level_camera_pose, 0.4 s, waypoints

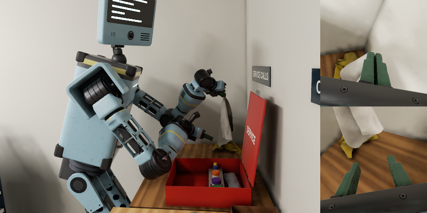R 221 378 1267, 74 48 47, 52 2 -85, 51. L 337 173 1370, 62 50 61, 75 -14 -65, 2. Base. Camera 1285, -1 16 99, 100 6 0
R555594567574548547552502415051 L584543593562550561575486435002 B500500500

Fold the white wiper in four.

R555594567574548546552502415051 L584543593562550561575486435004
